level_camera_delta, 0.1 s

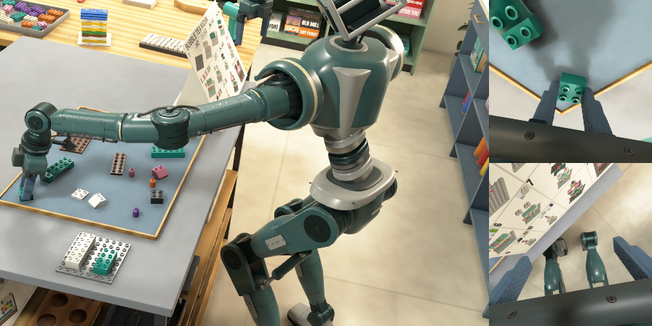R 119 730 1771, 0 100 0, 67 0 74, 110. L -421 948 1158, -23 97 -11, 40 -1 -92, 30. Base. Camera 979, 7 57 82, 99 -13 0

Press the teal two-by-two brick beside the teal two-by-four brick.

L501484499500501500489
